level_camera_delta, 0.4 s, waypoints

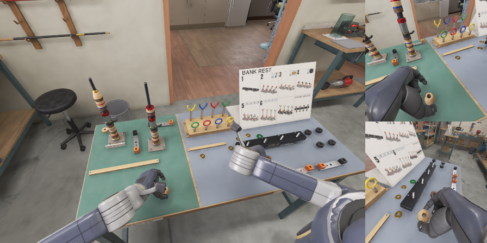R 252 578 383, -12 88 45, 97 0 25, 16, tips 15 23 124, 15 66 126, 7 44 70, -10 40 62, -21 39 56. L -69 602 261, 46 88 9, 20 0 -98, 34, tips 15 -13 125, 15 -81 126, 6 -44 74, -10 -40 66, -21 -39 59. Base. Head -12 45. Camera 651, 0 71 70, 100 0 0

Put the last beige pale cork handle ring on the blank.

R430441470500469500485t501510498i501491498m500500496r500501497l500501497 L500500500500500500501t500500500i500500500r500500500l499500500 B500500500
